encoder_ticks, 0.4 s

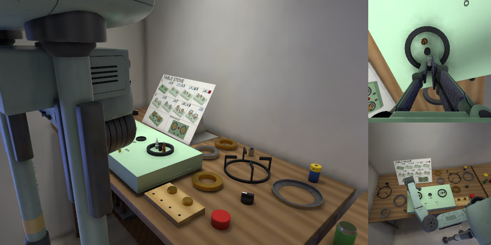R joints -94 100 85 91 80 95 119, 596 401 109, 0 0 -100, -89 45 0, 8. Torso joints 618. Base. Camera -72 -451 445, 76 57 -31, 61 -79 3
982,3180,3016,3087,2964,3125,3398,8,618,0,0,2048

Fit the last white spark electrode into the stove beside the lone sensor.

982,3180,3016,3087,2964,3125,3398,21,618,0,0,2048
